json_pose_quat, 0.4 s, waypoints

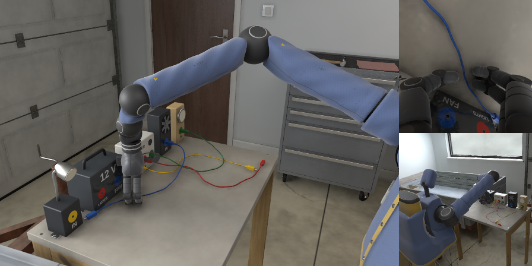R 861 42 5, 0 -1 -100, -52 86 -1, 24, tips 0 -24 159, 15 22 160, -15 23 160. Base. Camera 254 779 667, 41 -81 -42, -89 -46 2
{"arm": {"position": [0.861, 0.042, 0.005], "rotation": [0.001, 0.269, -0.963, 0.006], "gripper": 0.024, "thumb": [0.000, -0.024, 0.159], "index": [0.015, 0.022, 0.160], "middle": [-0.015, 0.023, 0.160]}, "base": [0.000, 0.000, 0.000]}

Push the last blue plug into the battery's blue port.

{"arm": {"position": [0.862, 0.042, 0.001], "rotation": [0.000, 0.269, -0.963, 0.006], "gripper": 0.009, "thumb": [0.000, -0.015, 0.154], "index": [0.015, 0.014, 0.156], "middle": [-0.015, 0.014, 0.156]}}
